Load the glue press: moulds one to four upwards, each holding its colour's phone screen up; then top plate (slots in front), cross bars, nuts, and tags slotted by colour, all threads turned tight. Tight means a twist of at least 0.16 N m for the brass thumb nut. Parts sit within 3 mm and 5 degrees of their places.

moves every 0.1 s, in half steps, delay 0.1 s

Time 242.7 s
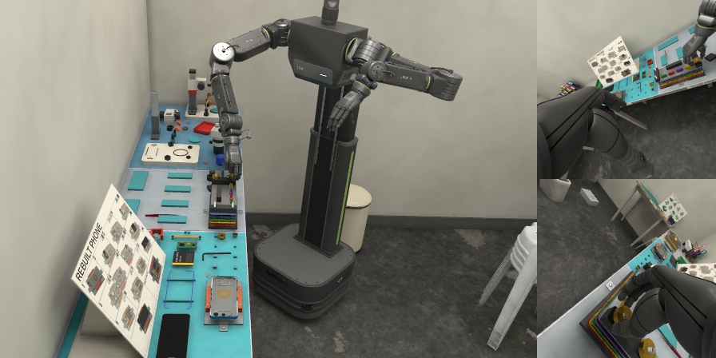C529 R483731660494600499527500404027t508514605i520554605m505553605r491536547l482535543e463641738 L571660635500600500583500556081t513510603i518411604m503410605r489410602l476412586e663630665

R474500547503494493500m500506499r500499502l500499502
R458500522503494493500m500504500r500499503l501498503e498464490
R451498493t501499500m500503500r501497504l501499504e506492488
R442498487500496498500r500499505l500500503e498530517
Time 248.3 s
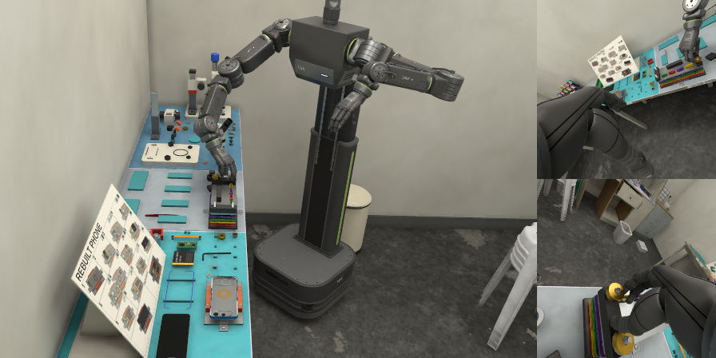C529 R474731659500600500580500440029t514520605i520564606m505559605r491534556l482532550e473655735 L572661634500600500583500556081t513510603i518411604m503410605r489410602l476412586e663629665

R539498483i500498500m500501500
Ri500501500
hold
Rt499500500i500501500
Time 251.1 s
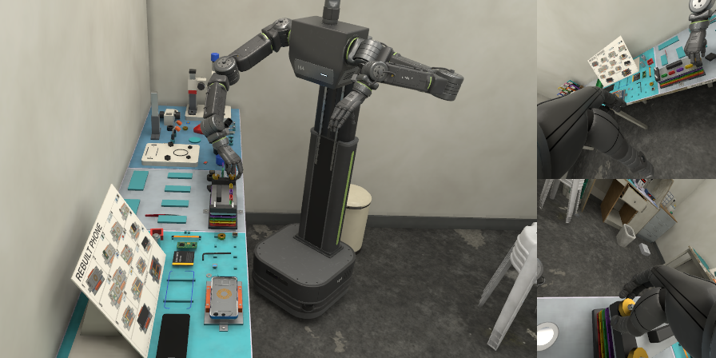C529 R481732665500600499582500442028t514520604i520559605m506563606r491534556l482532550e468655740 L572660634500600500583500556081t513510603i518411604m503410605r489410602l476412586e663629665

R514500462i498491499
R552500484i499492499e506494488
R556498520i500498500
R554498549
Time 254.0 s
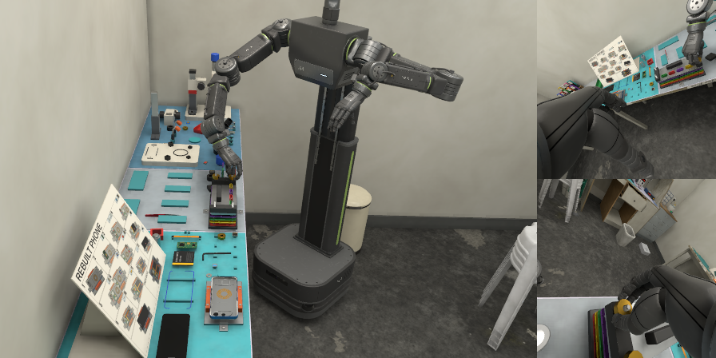C529 R481732662499600500582500442019t513523604i520553605m505556605r491534554l482532549e468655739 L572661634500600500583500556081t513510603i518411604m503410605r489410602l476412586e663630665

Rt501519494r500500498l501500498
Rr500500498l500500498
hold
R500498502500504500500r500500498l500500498
R500498500500516500500t501522492i499490497m500488496r500500498e493492504
R500498500502528498500t502525491i499489496m500487495r500501498l500501498
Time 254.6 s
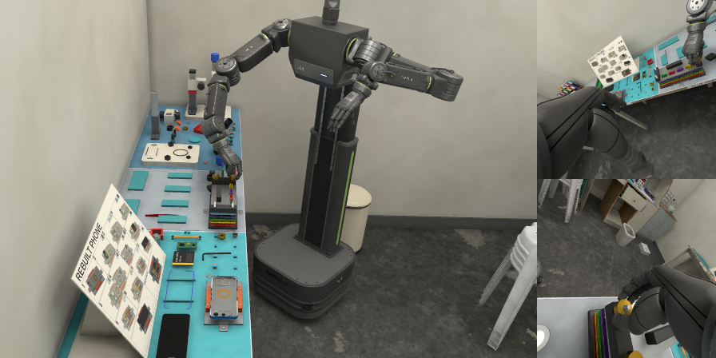C529 R481732662499600500581500442019t513523604i519553605m505556605r492534551l482533545e468655740 L572661634500600500583500556081t513510603i518411604m503410605r489410602l476412586e663630665

R500498500502536498500t502527489i498488495m500486494r500501498
R500498500500540498500t502528489
R500498500500540500500i498489496r500501499l500501499
R498498500500540500500r500501499
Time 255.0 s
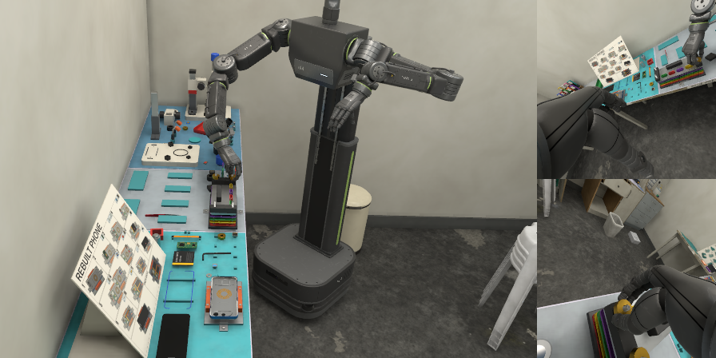C529 R481732662500600501568500427018t513523604i519553605m506555605r492534548l482534544e465653742 L572661634500600500583500556081t513510603i518411604m503410605r489410602l476412586e663629665

R498498500500540500500e485466499
R498498500498540500500
R500498500498540502500
R498500500500540502500e498446474
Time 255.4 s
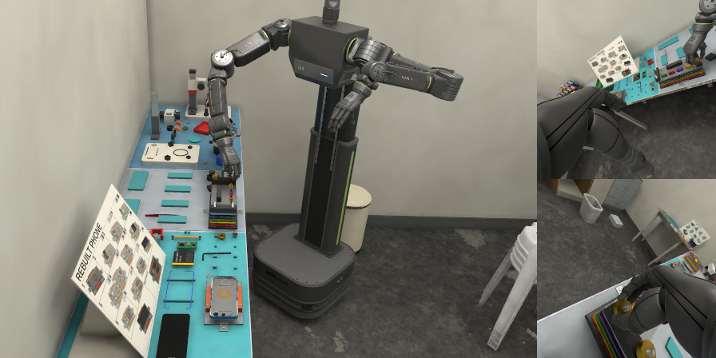C529 R481732662500600501549500413018t513523605i520553605m506555605r492535547l482534543e462647743 L572661634500600500583500556081t513510603i518411604m503410605r489410602l476412586e663629665

R498498502500540500500e504446464
R500500502500538498500
R502500502500538498500
R500498502500538500500t500528489r500501499l500501500
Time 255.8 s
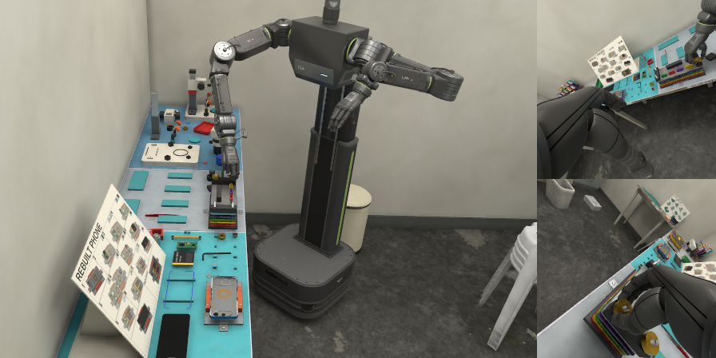C529 R481732662500600501526501404018t514523605i520553605m506555605r492535547l482534543e462638738 L572661634500600500583500556081t513510603i518411604m503410605r489410602l476412586e663629665

R498498502498540500500
R498498500498540502500
R498498500498542502500
R498498500500540500500
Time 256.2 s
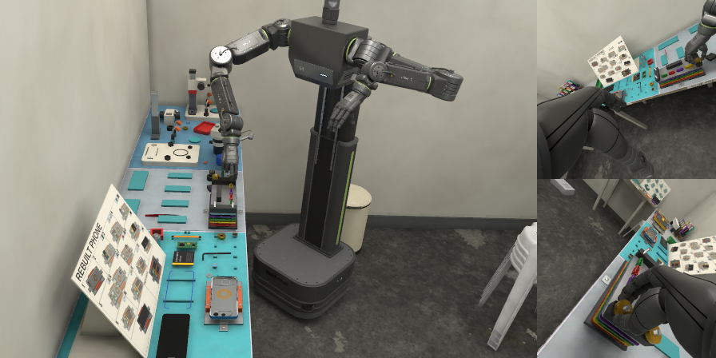C529 R482732662500600501503501400018t511523604i520552605m506556605r492536547l482535543e461647744 L572661634500600500583500556081t513510603i518411604m503410605r489410602l476412586e663629665

R496498501500540500500
R496498501498540500500t504528489m499485494
R496498501498540500500e512522499
R496498501498538500500
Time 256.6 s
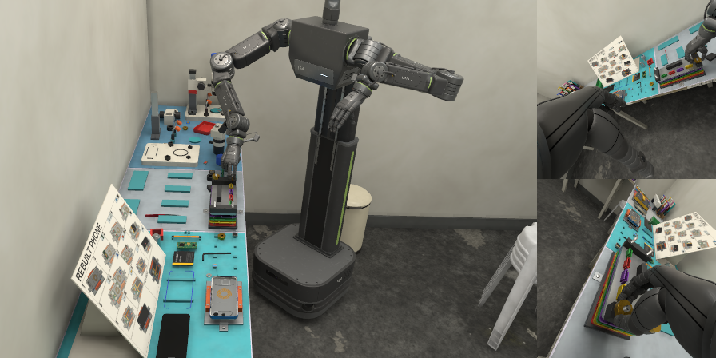C529 R482732662500600501481501402018t510523604i520552605m506556605r492536547l482535543e462653747 L572661634500600500583500556081t513510603i518411604m503410605r489410602l476412586e663629665

R496498501500526500500
Rt508528489i499491497m498484493
hold
hold
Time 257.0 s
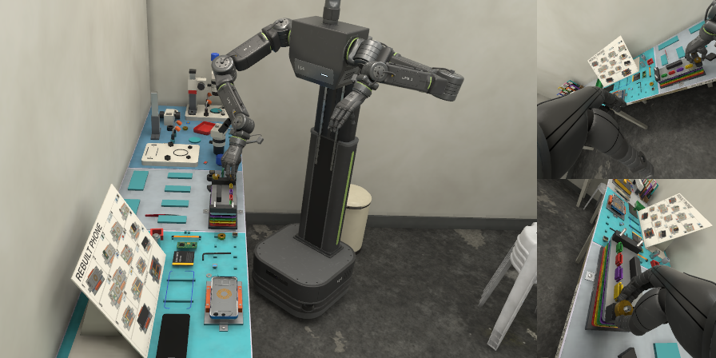C529 R482732661501600500462500408018t508523604i520551604m506557605r492536547l482535543e464655747 L572661634500600500583500556081t513510603i518411604m503410605r489410602l476412586e663629665

hold
R500498502
hold
Rt508528489
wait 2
